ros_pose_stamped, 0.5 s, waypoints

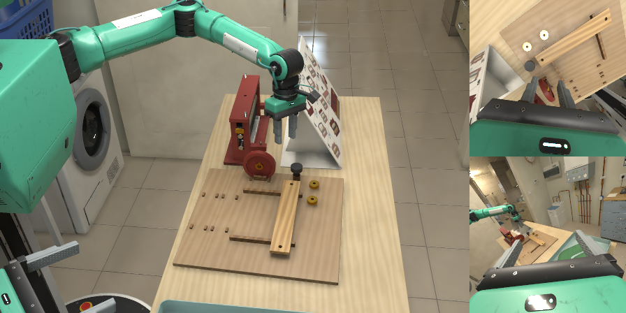R 430 -427 445, 69 71 -16, 70 -70 -11, 110. L 660 292 198, -1 -12 -99, -71 -70 9, 40. Base. Camera 737 -846 984, -15 79 -60, 99 14 -7
right_pose: {position: {x: 0.4300, y: -0.4272, z: 0.4453}, orientation: {x: -0.718, y: -0.256, z: -0.580, w: 0.286}}
right_gripper: {position: 0.1100}
left_pose: {position: {x: 0.6602, y: 0.2919, z: 0.1981}, orientation: {x: 0.922, y: -0.382, z: 0.020, w: 0.058}}
left_gripper: {position: 0.0399}
base: {forward: 0.0000, left: 0.0000, turn_left: 0.000}

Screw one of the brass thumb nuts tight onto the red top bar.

right_pose: {position: {x: 0.4296, y: -0.4276, z: 0.4452}, orientation: {x: -0.718, y: -0.257, z: -0.581, w: 0.286}}
left_pose: {position: {x: 0.7404, y: 0.2283, z: 0.0882}, orientation: {x: 0.957, y: -0.291, z: 0.000, w: 0.001}}
base: {forward: 0.0000, left: -0.0002, turn_left: 0.000}
